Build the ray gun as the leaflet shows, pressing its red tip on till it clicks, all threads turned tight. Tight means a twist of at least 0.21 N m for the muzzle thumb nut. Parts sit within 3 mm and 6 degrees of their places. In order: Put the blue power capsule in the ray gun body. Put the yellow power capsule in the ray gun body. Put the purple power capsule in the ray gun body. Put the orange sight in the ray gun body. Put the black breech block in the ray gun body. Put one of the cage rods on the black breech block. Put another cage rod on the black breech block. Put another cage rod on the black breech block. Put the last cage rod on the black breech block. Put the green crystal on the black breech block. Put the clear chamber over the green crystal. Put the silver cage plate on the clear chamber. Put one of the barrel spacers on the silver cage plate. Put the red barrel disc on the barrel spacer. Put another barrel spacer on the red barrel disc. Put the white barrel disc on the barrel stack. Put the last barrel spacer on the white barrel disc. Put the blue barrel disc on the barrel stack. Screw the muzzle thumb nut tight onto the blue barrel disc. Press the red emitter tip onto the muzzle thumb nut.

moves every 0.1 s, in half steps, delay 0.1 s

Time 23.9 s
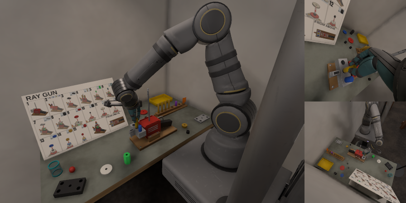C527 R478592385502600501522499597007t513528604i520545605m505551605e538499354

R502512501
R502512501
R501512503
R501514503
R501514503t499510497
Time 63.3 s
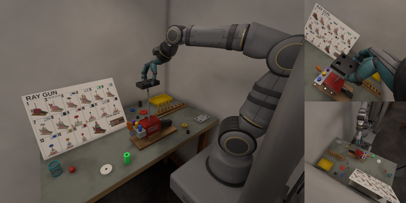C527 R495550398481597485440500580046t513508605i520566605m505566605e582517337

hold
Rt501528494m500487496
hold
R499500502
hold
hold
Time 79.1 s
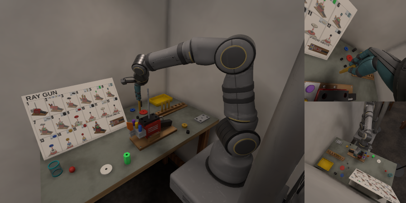C527 R481576409500600500482500598004t513529604i521544606m506546605e554516346

R528498414498510499500
R518512453
hold
R505504493
R503502499
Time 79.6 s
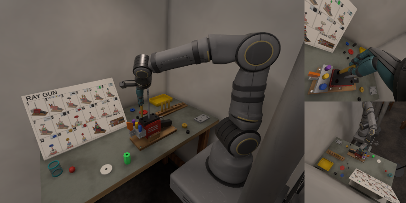C527 R485575395500600500488500599004t513529604i521544606m506546605e565515345

hold
hold
R497506501503500499500
R496514498505500498500
R496518498507500499500
R498518499
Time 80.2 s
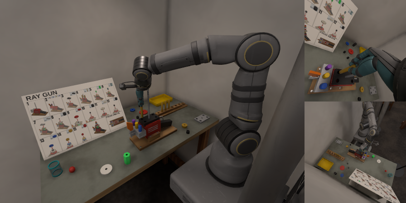C527 R485577394501600501488499599004t513529604i521544606m506546605e565515345

R499516502
R499516502
R499516502t500511497
R501518503
R501518503
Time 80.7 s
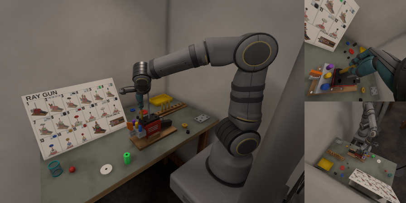C527 R485580394501600503488497599004t513529605i521544606m506546605e563515345

R501518503
hold
hold
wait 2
Rt500509497i498495498m499496498
Rt500503499i499498499m500498499
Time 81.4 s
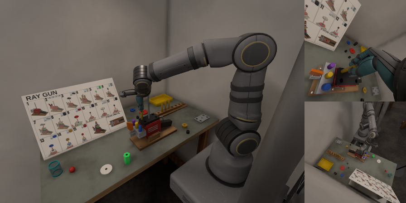C527 R485583394501600503488497599004t513528605i521544606m506546605e563515345

Rt500499500i500501500m500501500
R502496501t500499500i500501500
R501478503t500498500i500502500m500502500
R499454506t500498500i500502500m500503500
R492420529t500495500i501508500m500507500
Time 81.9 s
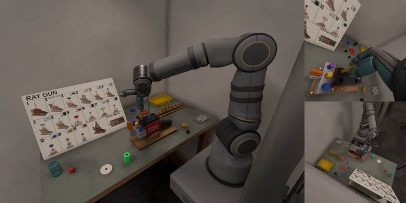C527 R485582394501600503488497599008t513526605i520546606m505547606e563515345

R488402558t500490500i500514500m500512500
R485424602497502501500t500492500m500511500
R486466635t500496500
R499518656497500501500
R516550661
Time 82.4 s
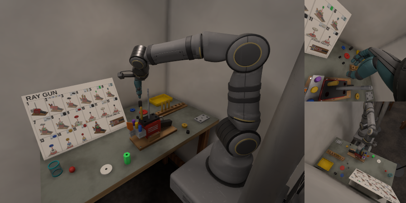C527 R482568407501600502488498599029t513518605i521559606m506560605e558515345

R543570655
R567578644499500502500e455518535
R592582630
R612580615
R625576599
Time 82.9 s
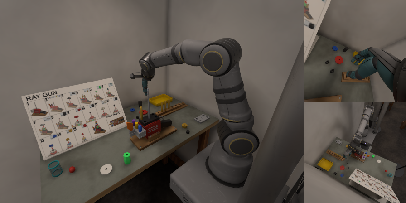C527 R490580436501600500488500599030t513518605i520560606m506561605e546519352

R629574581500500500500
R599570553
R561564530
R526546511
hold
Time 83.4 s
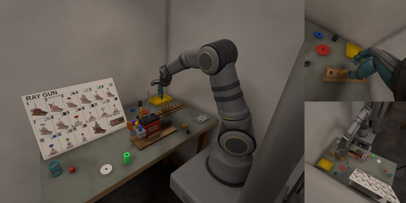C527 R512595451500600500488500599030t513518605i520560606m506561605e547520358

hold
hold
hold
hold
hold
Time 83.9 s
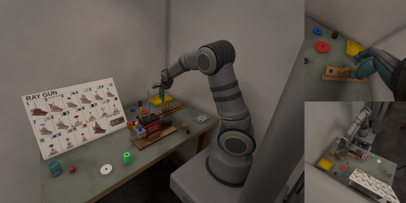C527 R513598451500600500488500599030t513518605i520560606m506561605e547521359

R499522502t500507500i500494500m500494500
R498542504499500502500
R498550504t500507500i500493500
R499542502t500506500i499493500m500494500
R500524500t500505500i500493500m500494500
R500512500t500506500i500493500m500494500
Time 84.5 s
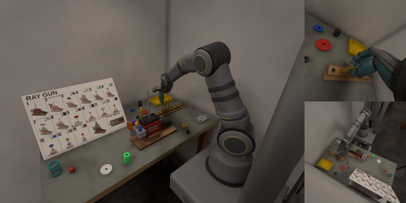C527 R512605452500600500488500599016t513525605i520553606m506554606e544522361

Rt500506499i500493499m500494499
Rt500506499i500493499m500494499
Rt500504499i499497499m500498499
Rt501508497i499497498m499497498
Rt501513495i498496498m499496497
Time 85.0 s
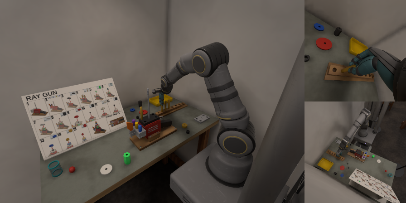C527 R512606452500600500488500599005t513529605i521545606m506548606e544522362

hold
Rt501511496m500495498
Ri498494498m500494498
hold
hold
